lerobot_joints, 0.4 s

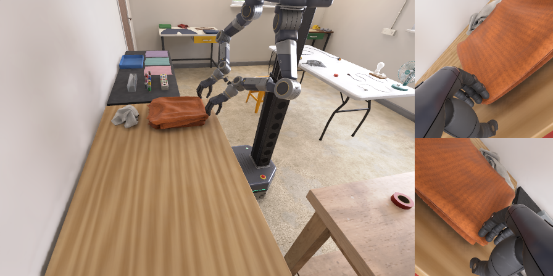R joints 59 46 -142 97 -23 -57 94, 383 -119 869, 16 -4 -99, 97 18 15, 35, tips 15 22 124, 21 72 125, 4 72 125, -12 73 121, -28 74 110. L joints 80 33 -144 98 -30 -57 78, 373 109 871, 16 6 -99, -98 10 -15, 36, tips 15 -22 124, 21 -72 125, 4 -72 126, -13 -72 122, -28 -74 109. Torso joints 760. Base. Camera 650 1129 1507, -19 -76 -62, -98 21 4
{"right_j1.pos": 59.3, "right_j2.pos": 46.4, "right_j3.pos": -141.6, "right_j4.pos": 97.4, "right_j5.pos": -23.0, "right_j6.pos": -57.1, "right_j7.pos": 93.6, "right_grip.pos": 37, "right_thumb_x.pos": 15.2, "right_thumb_y.pos": 21.9, "right_thumb_z.pos": 124.3, "right_index_x.pos": 20.9, "right_index_y.pos": 72.2, "right_index_z.pos": 125.3, "right_middle_x.pos": 3.9, "right_middle_y.pos": 72.0, "right_middle_z.pos": 125.3, "right_ring_x.pos": -12.4, "right_ring_y.pos": 72.7, "right_ring_z.pos": 121.3, "right_little_x.pos": -27.7, "right_little_y.pos": 74.3, "right_little_z.pos": 109.7, "left_j1.pos": 80.0, "left_j2.pos": 32.5, "left_j3.pos": -144.1, "left_j4.pos": 97.9, "left_j5.pos": -29.7, "left_j6.pos": -56.8, "left_j7.pos": 78.1, "left_grip.pos": 37, "left_thumb_x.pos": 15.2, "left_thumb_y.pos": -21.6, "left_thumb_z.pos": 124.4, "left_index_x.pos": 20.8, "left_index_y.pos": -72.2, "left_index_z.pos": 125.3, "left_middle_x.pos": 3.8, "left_middle_y.pos": -72.4, "left_middle_z.pos": 125.6, "left_ring_x.pos": -12.5, "left_ring_y.pos": -72.2, "left_ring_z.pos": 121.6, "left_little_x.pos": -27.8, "left_little_y.pos": -74.2, "left_little_z.pos": 109.5, "t1.pos": 760.1, "forward.pos": 0.0, "left.pos": 0.0, "turn_left.pos": 0.0}

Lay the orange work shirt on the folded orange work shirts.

{"right_j1.pos": 57.6, "right_j2.pos": 52.5, "right_j3.pos": -137.1, "right_j4.pos": 107.3, "right_j5.pos": -9.6, "right_j6.pos": -61.6, "right_j7.pos": 86.7, "right_grip.pos": 37, "right_thumb_x.pos": 15.1, "right_thumb_y.pos": 21.3, "right_thumb_z.pos": 124.6, "right_index_x.pos": 21.0, "right_index_y.pos": 72.4, "right_index_z.pos": 125.0, "right_middle_x.pos": 3.9, "right_middle_y.pos": 72.1, "right_middle_z.pos": 125.3, "right_ring_x.pos": -12.4, "right_ring_y.pos": 72.8, "right_ring_z.pos": 121.3, "right_little_x.pos": -27.6, "right_little_y.pos": 74.4, "right_little_z.pos": 109.7, "left_j1.pos": 79.5, "left_j2.pos": 34.1, "left_j3.pos": -138.9, "left_j4.pos": 107.8, "left_j5.pos": -17.6, "left_j6.pos": -64.0, "left_j7.pos": 66.8, "left_grip.pos": 37, "left_thumb_x.pos": 15.1, "left_thumb_y.pos": -20.9, "left_thumb_z.pos": 124.7, "left_index_x.pos": 21.4, "left_index_y.pos": -72.7, "left_index_z.pos": 125.1, "left_middle_x.pos": 4.6, "left_middle_y.pos": -72.8, "left_middle_z.pos": 125.3, "left_ring_x.pos": -12.5, "left_ring_y.pos": -72.0, "left_ring_z.pos": 121.5, "left_little_x.pos": -28.4, "left_little_y.pos": -74.0, "left_little_z.pos": 109.4, "t1.pos": 759.9, "forward.pos": 0.1, "left.pos": 0.0, "turn_left.pos": 0.0}
